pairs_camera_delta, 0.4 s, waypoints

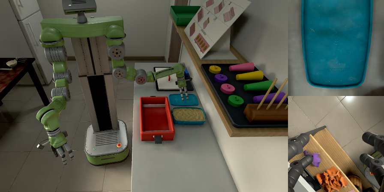R -429 322 916, 10 90 42, -77 -20 61, 76, tips 18 -46 147, 18 46 146, -18 46 146, -18 -46 146. L 341 -29 1494, 26 74 62, 2 64 -77, 126, tips 18 96 131, 18 -96 132, -18 -96 132, -18 96 133. Base. Camera 1796, 1 -77 -64

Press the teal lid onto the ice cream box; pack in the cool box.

R: position x=+1 y=+0 z=+0 grip=+1 thumb thumb_x=+0 thumb_y=+0 thumb_z=-1 index index_x=+0 index_y=+1 index_z=+0 middle middle_x=+0 middle_y=+1 middle_z=+0 ring ring_x=+0 ring_y=-1 ring_z=+0 | L: position x=+13 y=+43 z=+35 rotation rx=-0.4 ry=-9.2 rz=+10.8 thumb thumb_x=+0 thumb_y=+0 thumb_z=+0 index index_x=+0 index_y=+0 index_z=-1 middle middle_x=+0 middle_y=+0 middle_z=-1 ring ring_x=+0 ring_y=+1 ring_z=-1 | base forward=+0 left=+0 turn_left=+0.0
